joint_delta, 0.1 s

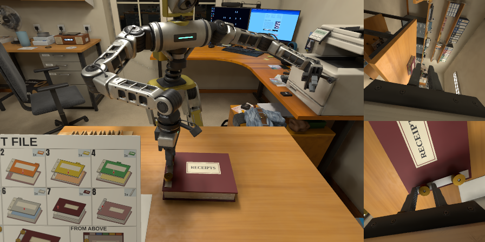R joints 70 44 -74 81 -104 89 -18, 511 -266 866, 0 0 -100, 80 -60 0, 36. L joints 46 73 -60 63 -4 66 -18, 516 417 988, 58 -80 -11, 3 -11 99, 19. Torso joints 404. Base. Camera 954 -458 1327, -74 39 -55, 46 89 1

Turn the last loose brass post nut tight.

R510501485499509494237500 B500500500
